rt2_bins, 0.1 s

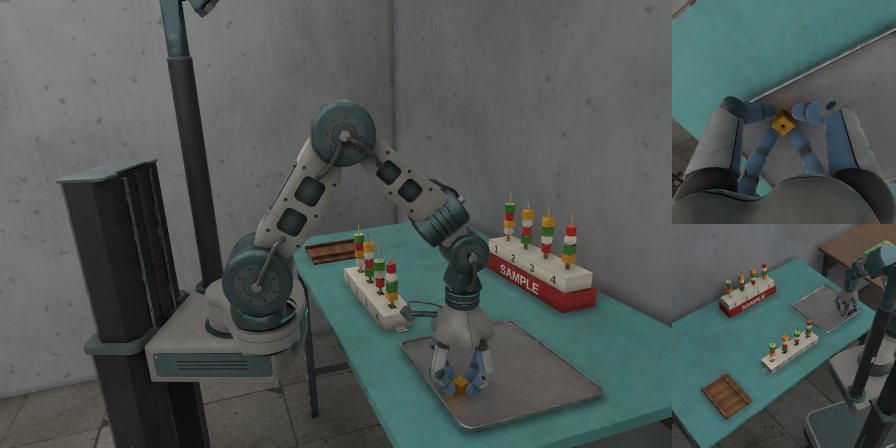R 490 -83 31, 0 0 -100, 78 62 0, 36, tips 0 -28 158, 27 0 157, 0 27 157, -27 0 157. Base. Camera 354 -828 574, -10 95 -29, 99 9 -6

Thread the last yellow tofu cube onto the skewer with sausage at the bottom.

0 128 128 127 128 128 128 199 128 128 128 128 128 128 128 128 128 128 128 128 128 128 128
